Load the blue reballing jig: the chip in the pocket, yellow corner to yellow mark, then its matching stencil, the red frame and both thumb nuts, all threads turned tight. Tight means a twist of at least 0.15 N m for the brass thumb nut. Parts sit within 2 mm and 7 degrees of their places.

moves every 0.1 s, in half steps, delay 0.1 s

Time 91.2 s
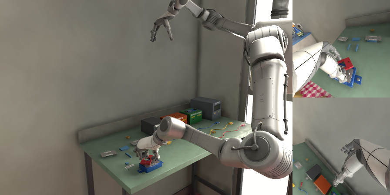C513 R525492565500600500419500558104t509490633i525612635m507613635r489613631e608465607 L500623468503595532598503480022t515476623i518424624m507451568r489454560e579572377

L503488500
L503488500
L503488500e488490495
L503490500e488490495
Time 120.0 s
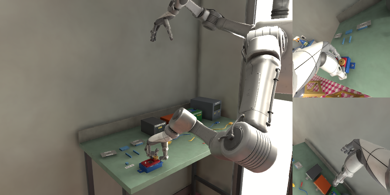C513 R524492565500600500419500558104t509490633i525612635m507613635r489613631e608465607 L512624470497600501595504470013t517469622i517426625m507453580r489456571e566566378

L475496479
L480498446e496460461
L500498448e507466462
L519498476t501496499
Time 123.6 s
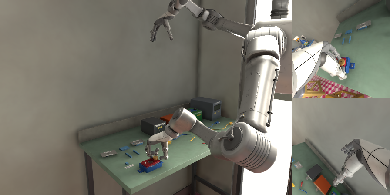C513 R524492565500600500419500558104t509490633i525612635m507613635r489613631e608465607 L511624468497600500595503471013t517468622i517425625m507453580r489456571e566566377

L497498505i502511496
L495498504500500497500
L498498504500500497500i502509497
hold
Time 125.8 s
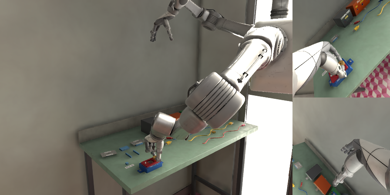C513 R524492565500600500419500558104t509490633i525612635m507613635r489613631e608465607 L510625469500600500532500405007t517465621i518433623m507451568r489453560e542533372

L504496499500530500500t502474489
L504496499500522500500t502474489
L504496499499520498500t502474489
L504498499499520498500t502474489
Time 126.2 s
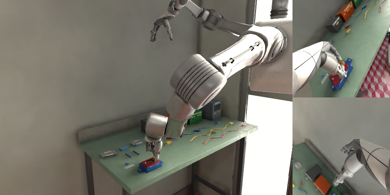C513 R525492566500600500419500558104t509490633i525612635m507613635r489613631e608465607 L510625469500600501511501401007t517465621i518433623m507451568r488453560e533523376

L504498499500520500500t501474489
L506496500500516500500t501474489
L506496500500510500500t501474489
L506498500497508500500t501474489i506528482
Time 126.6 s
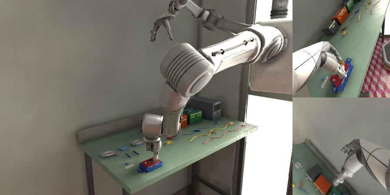C513 R524492566500600500419500558104t509490633i525612635m507613635r489613631e608465607 L510624469500600501500501400007t517465621i518433623m507451568r488453560e527516381

L506498500497508500500t501474489
L504496499500508500500t501474489
L504496499500508500500t501474489e488488513
L506498500500508500500t501474489e486490517
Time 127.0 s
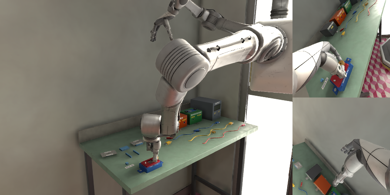C513 R524492565500600500419500558104t509490633i525612635m507613635r489613631e608465607 L509624469500600501496501400006t517465621i518432623m507451568r488453560e525514383

L507498499498510501500t501474489
L506498500498510501500t501474489
L506498500500508500500t501475489
L503498500500498500500t501475489
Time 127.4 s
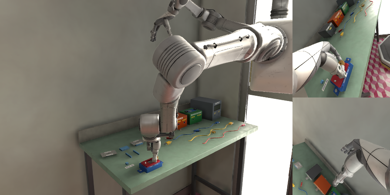C513 R524492565500600500419500558104t509490633i525612635m507613635r489613631e608465607 L509625469500600500491500400006t517465621i518432623m507451568r488453560e523511385

Lt501475489
Lt501475489
Lt501475489
Lt500475490
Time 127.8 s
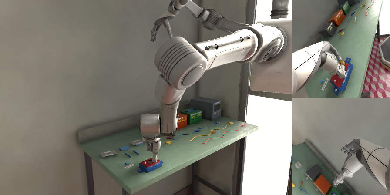C513 R525492565500600500419500558104t509490633i525612635m507613635r489613631e608465607 L509625469500600501493501400006t517465621i518433623m507451568r488453560e524512385

Lt500485496i503517492
Lt500499500i500502500
Lt500501500i500499500
hold
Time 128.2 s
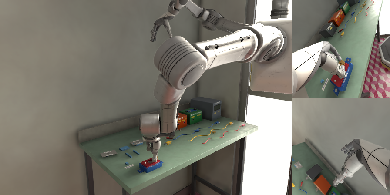C513 R525492565500600500419500558104t509490633i525612635m507613635r489613631e608465607 L509624469500600501493501400008t517466622i518431624m507451568r488453560e523512385

Lt500501499
Li500500499
Lt500504500i500497500
Lt499506500i500495499m500501505r500502505
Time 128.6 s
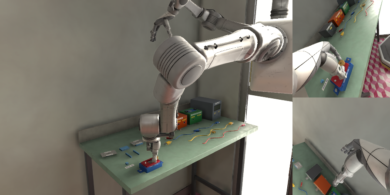C513 R524492565500600500419500558104t509490633i525612635m507613635r489613631e608465607 L509625469500600500492500400011t517467621i518429624m507451568r488453560e523512385

Lt499505501m500501506r500501505
Li500498500m500500506r501501506
L504492502i500500501m499500506r501501506
L504480502m499500506
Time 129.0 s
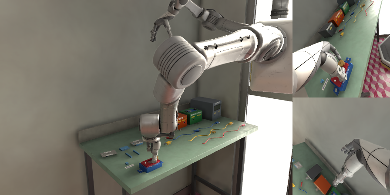C513 R525492565500600500419500558104t509490633i525612635m507613635r489613631e608465607 L509625469500600500492500400018t516473622i518425623m507452574r489454566e523512385

L508464504m500501505r500502504
L513444510500502500500
L528436524500506500500m500500501
L553444547500508500500
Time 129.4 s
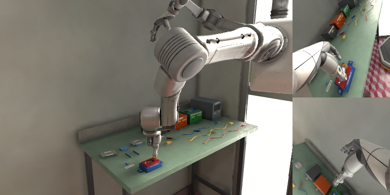C513 R524492565500600500419500558104t509490633i525612635m507613635r489613631e608465607 L510616470500600500491500400017t516473622i518425624m507453580r489457571e524507384

L574464566500508500500
L585484575500508500500
L586496580502508499500
L586498580503508500500
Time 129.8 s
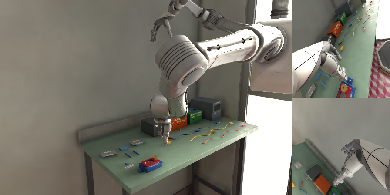C513 R525492565500600500419500558104t509490633i525612635m507613635r489613631e608465607 L525610484500600500485500401017t516473622i518425624m507453580r489457571e524512384

L586498580501508502500
L587498578500508500500
L587498578502508499500
L587498578502508499500
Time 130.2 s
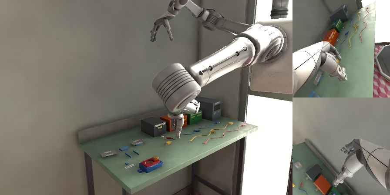C513 R525492565500600500419500558104t509490633i525612635m507613635r489613631e608465607 L542610500500600500480500402017t516473622i518425624m507453580r489457571e522529393

L586498577501508502500e492572583
L586498580501508502500e495570590
L586496580500510500500e502570595
L586498580500510500500e507568599
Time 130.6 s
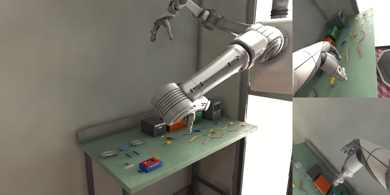C513 R524492565500600500419500558104t509490633i525612635m507613635r489613631e608464607 L559610517500600501474501403017t516473622i518425624m507453580r489457571e521545409

L584498578502508499500e511560603
L584498578502508499500
L586498577501508502500
L587496578501508502500
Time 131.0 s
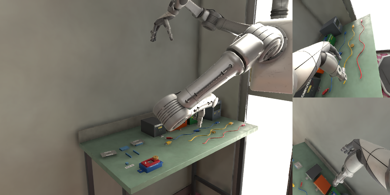C513 R525492565500600500419500558104t509490633i525612635m507613635r489613631e608465607 L577610533501600501468501405017t516473622i518425624m507453580r489457571e524558430

L586502577500508500500
L583512577502508499500
L574526569503508500500
L558540550503506500500
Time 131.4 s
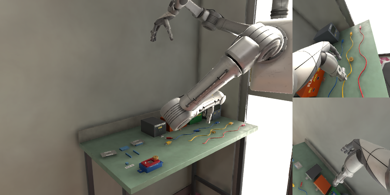C513 R525492566500600500419500558104t509490633i525612635m507613635r489613631e608464607 L594612549500600501463501407017t516473622i518425624m507453580r489457571e532567452

L540544532502504499500
L521538516502504499500
L509526508
L503512500
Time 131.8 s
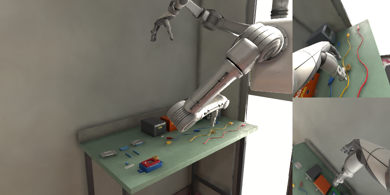C513 R525492566500600500419500558104t509490633i525612635m507613635r489613631e608464607 L601620556500600501460501409017t516473622i518425624m507453580r489457571e539572461

hold
hold
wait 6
L499500498
hold
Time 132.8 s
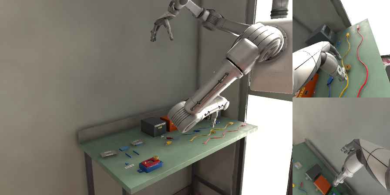C513 R525492566500600500419500558104t509490633i525612635m507613635r489613631e608465607 L601621556501600502460502409017t516473622i518425624m507453580r489457571e540573461

hold
hold
L503510497e497496503
L505524496
L506536495
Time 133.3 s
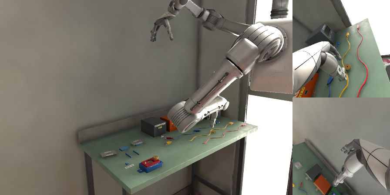C513 R525492566500600500419500558104t509490633i525612635m507613635r489613631e608465607 L601622556501600502460502409017t516473622i518425624m507453580r489457571e540573460

L506542495
L505538496
L503526497
L503512497
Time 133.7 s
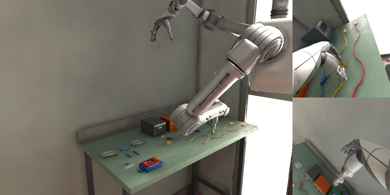C513 R525492566500600500419500558104t509490633i525612635m507613635r489613631e608465607 L601630555501600501460502409017t516473622i518425624m507453580r489457571e542576459

L502504499
hold
Li499500500
Lt500498500i499502500
Lt501495500i500505500
hold
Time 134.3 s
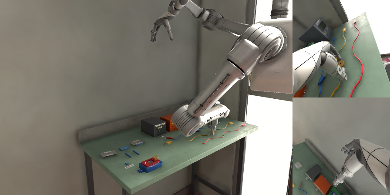C513 R525492566500600500419500558104t509490633i525612635m507613635r489613631e608465607 L602632555501600502460502409016t516472622i517426624m507453580r489457571e543576458

Lt501495500i501505500
Lt501495500i501505500
Lt500499499i500502499
Lt500496499i500504498m500500498r500500499
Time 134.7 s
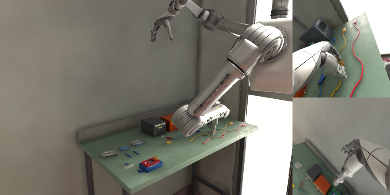C513 R525492566500600500419500558104t509490633i525612635m507613635r489613631e608465607 L602632555501600502460502409010t517468623i518430624m507453580r489457571e543576458

Lt500495498i501506497m500500496r500500497
hold
L502496499t500495499i501505499m500500497r500500497
L502492499t500497499i500503499m500500497r500500497
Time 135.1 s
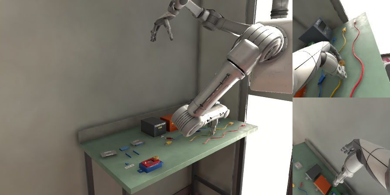C513 R525492566500600500419500558104t509490633i525612635m507613635r489613631e608465607 L602632555501600502460502409009t517467622i518431623m507453576r489457568e543576458

L502486499i500502500m500500497r500500497
L502482499r500499498
L502478499
L502476499
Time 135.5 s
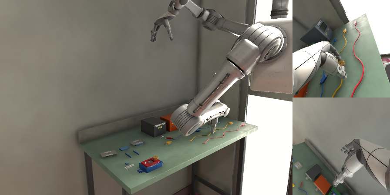C513 R525492566500600500419500558104t509490633i525612635m507613635r489613631e608464607 L602629555501600502460502409010t517467622i518430624m507453573r489456565e542576458

L502480499
L502486499
hold
L500496500
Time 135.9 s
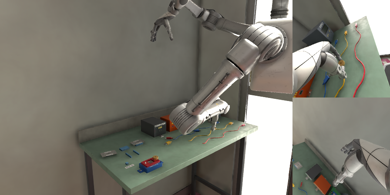C513 R525492566500600500419500558104t509490633i525612635m507613635r489613631e608465607 L602626555501600502460502409010t517467622i518430624m507453573r489456565e541575459

hold
L502498499
L502496499
L499490496500498500500
L495482494500494500500
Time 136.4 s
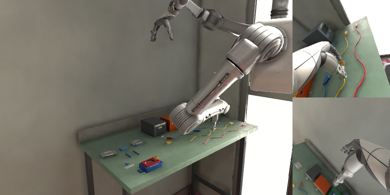C513 R525492566500600500419500558104t509490633i525612635m507613635r489613631e608465607 L602626555501600502460502409010t517467622i518430624m507453573r489456565e541574459

L490470488500488500500
L483458480500484500500
L470450468498480501500
L457446458498474501500i501504498
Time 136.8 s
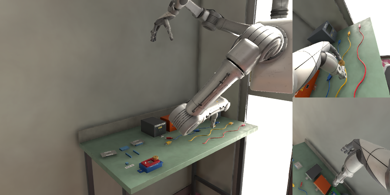C513 R525492566500600500419500558104t509490633i525612635m507613635r489613631e608465607 L599620553501600502467502406010t517467622i518430624m507453573r489456565e540575456

L441454445500470500500i501505498
L429466432500466500500t500496500m500500499r500499499e482492413
L421484422498464501500t500495499m500499498r500499498e487490401
L417494421498464501500i500505498m500499497r500499498e495488395
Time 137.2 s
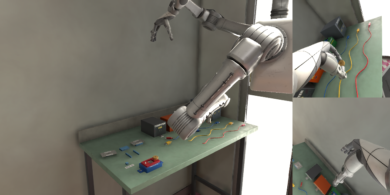C513 R525492566500600500419500558104t509490633i525612635m507613635r489613631e608465607 L588611542501600502487502401010t517468622i518431624m507453573r489455565e537574443

L417500421498464501500t501494499i501506498r500499498e501484392
L417500421500464503500m500500497r500499498e503480395
L417500421500462503500r500499498e506474398
L419502422500462500500
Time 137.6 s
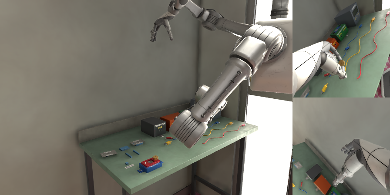C513 R525492565500600500419500558104t509490633i525612635m507613635r489613631e608465607 L570610526500600502512502401010t517467622i518431623m507452570r489454562e537571420

L417502423500464500500
L417500423498464501500
L419498422500464503500
L419500422500462503500e512456424
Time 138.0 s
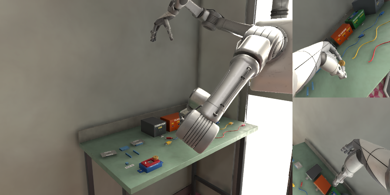C513 R525492565500600500419500558104t509490633i525612635m507613635r489613631e608465607 L553610510500600502538502407009t517467623i518431623m507452568r489453561e540564400

L419502422498462501500
L417500423498464501500
L419500422498464501500
L420498424500464503500
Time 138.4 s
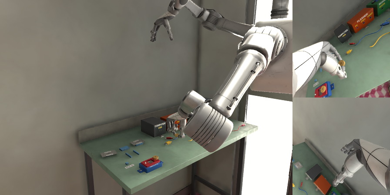C513 R525492565500600500419500558104t509490633i525612635m507613635r489613631e608465607 L535610494499600502561502421009t517467623i518431623m507452568r489453561e543554385

L420500424500464503500e512456456
L420500424498464501500
L420502424498462501500i501505498m500499500
L421506425498464501500t501494498
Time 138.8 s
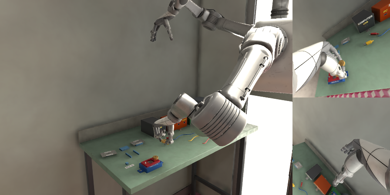C513 R525492565500600500419500558104t509490633i525612635m507613635r489613631e608465607 L518610478498600501579502439009t517467623i518431623m507452568r489453561e546544374

L429518434500466503500
L441530445500470503500i500506498e509502492
L459538461498476501500e510518502
L475540474498482501500e511528509
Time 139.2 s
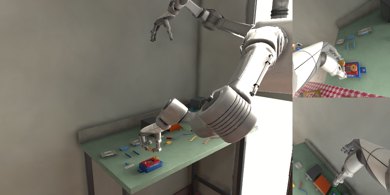C513 R525492565500600500419500558104t509490633i525612635m507613635r489613631e608465607 L503614464498600501591502459010t517467622i518431623m507451568r489453561e549541370

L488534486498486501500e511530509
L495524494498492501500t501495498i501505498
L502510499500496500500t500497499i500503499m500501501r500501501
Lm500501503r500501502
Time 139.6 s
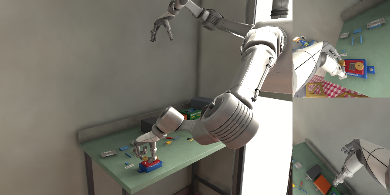C513 R525492565500600500419500558104t509490633i525612635m507613635r489613631e608465607 L498621460498600500595502469010t517467622i518431623m507451568r489453561e551546371

Lm500501504r500501503
Lr500501503
hold
hold
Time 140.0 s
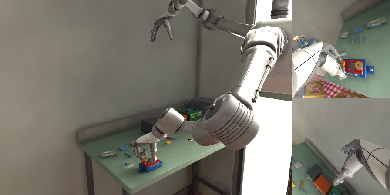C513 R525492565500600500419500558104t509490633i525612635m507613635r489613631e608465607 L498622460498600500595502469010t517467622i518431624m507452572r489455564e551546371

hold
hold
hold
L501496502
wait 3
L504502502498500501500
L503508500
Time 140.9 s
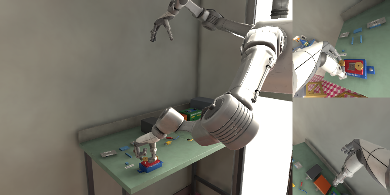C513 R524492565500600500419500558104t509490633i525612635m507613635r489613631e608465607 L498621460498600500595502469010t517467622i518431624m507452572r489455565e551546371

L503512500
L503510500
L503506500
hold
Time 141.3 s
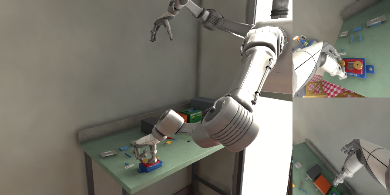C513 R525492565500600500419500558104t509490633i525612635m507613635r489613631e608465607 L498624460498600500595502469010t517467622i518431624m507452572r489455565e552548372

hold
Lt500498499i500502499m500500501
Lt500499500i500501500
L505498503t500501500i500499500m500500499
L514498514m500500499
L520500527
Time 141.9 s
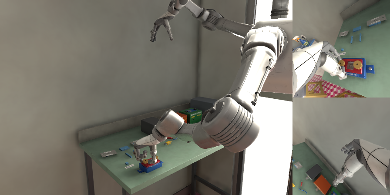C513 R525492565500600500419500558104t509490633i525612635m507613635r489613631e608465607 L498624460498600500595502469011t517468622i518430624m507452573r489455565e552548372

L506500526
L483498511i500501500m500500501r500500501
L472498476m500501504r500501503
L477496448m500501506r500501505e499462474
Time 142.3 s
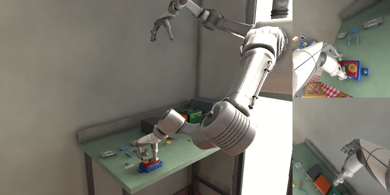C513 R525492566500600500419500558104t509490633i525612635m507613635r489613631e608465607 L499624464498600500595502469011t517468622i518429624m507452572r489455565e551551375

L499496449498498501500e507466471
L519498476
L531500521m500499502r500500501
L527498553r500500501
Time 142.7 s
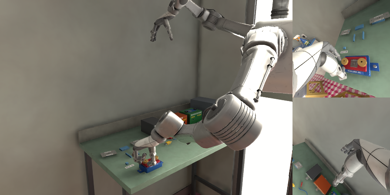C513 R524492565500600500419500558104t509490633i525612635m507613635r489613631e608465607 L498624457498600499595502470011t516469622i518430624m507454578r489456570e553546370

L507496552
R505498503 L485498523i501504498m500500501
L473498478i500502499
L479498447i500501500r500500501
